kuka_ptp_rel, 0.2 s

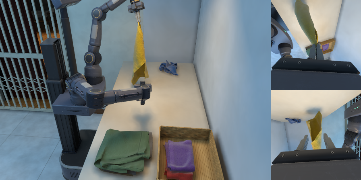R joints 48 64 65 91 -4 62 87, 473 -76 188, -17 94 -31, -98 -17 0, 50. L joints -15 10 -5 48 3 109 83, 427 222 550, 23 -41 -88, 92 -21 33, 2. Torso joints 485. Base. Camera 586 -1425 973, -10 85 -52, 99 11 -1

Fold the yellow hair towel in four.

; hold
